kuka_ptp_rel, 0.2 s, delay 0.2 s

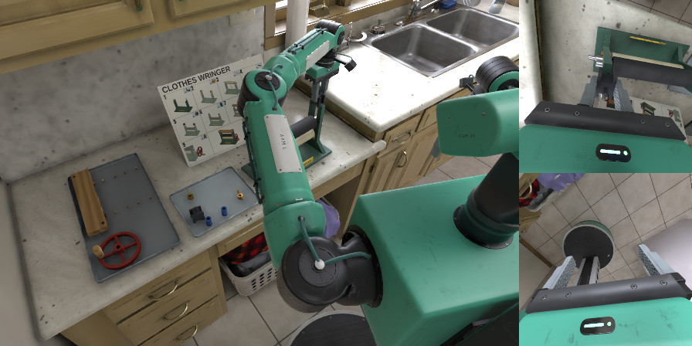R joints 105 63 -78 137 -66 102 -103, 364 -252 279, 0 0 -100, 0 -100 0, 110. L joints 104 3 -102 51 108 -90 -106, 733 -2 236, 0 1 -100, -47 88 1, 29. Torso joints 589. Base. Camera -145 378 856, 67 -13 -73, -20 -98 0

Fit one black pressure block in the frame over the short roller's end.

R: PTP_REL {A1 -0.02, A2 -0.04, A3 -0.02, A4 -0.06, A5 -0.02, A6 0.01, A7 -0.03}
L: PTP_REL {A1 -0.76, A2 0.04, A3 -0.10, A4 0.26, A5 -0.48, A6 0.65, A7 0.19}
L: GRIP(24.3)
